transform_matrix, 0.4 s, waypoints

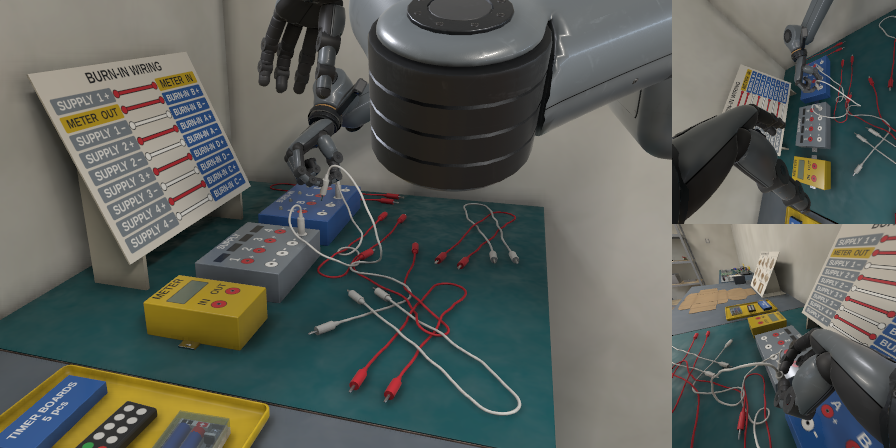R 559 -200 118, -44 41 -80, 68 73 0, 0, tips 17 33 108, 25 55 110, 6 45 63, -14 43 57. L 490 75 332, 12 18 -98, -62 78 7, 96, tips 17 13 122, 29 -106 123, 6 -107 125, -18 -107 121. Base. Camera 252 762 424, 26 -90 -35, -96 -28 0
right matrix: -0.583 0.680 -0.444 0.559 0.543 0.733 0.409 -0.200 0.604 -0.002 -0.797 0.118; gripper: 0.000; thumb: 0.017 0.033 0.108; index: 0.025 0.055 0.110; middle: 0.006 0.045 0.063; ring: -0.014 0.043 0.057
left matrix: -0.776 -0.621 0.115 0.490 -0.599 0.781 0.176 0.075 -0.200 0.068 -0.978 0.332; gripper: 0.096; thumb: 0.017 0.013 0.122; index: 0.029 -0.106 0.123; middle: 0.006 -0.107 0.125; ring: -0.018 -0.107 0.121
base: 0.000 0.000 0.000

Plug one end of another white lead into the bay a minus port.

right matrix: -0.358 0.827 -0.433 0.580 0.653 0.553 0.518 -0.245 0.668 -0.097 -0.738 0.117; thumb: 0.019 0.046 0.102; index: 0.024 0.043 0.102; middle: 0.006 0.045 0.064; ring: -0.013 0.043 0.056
left matrix: -0.776 -0.621 0.116 0.490 -0.599 0.781 0.176 0.076 -0.200 0.067 -0.977 0.332
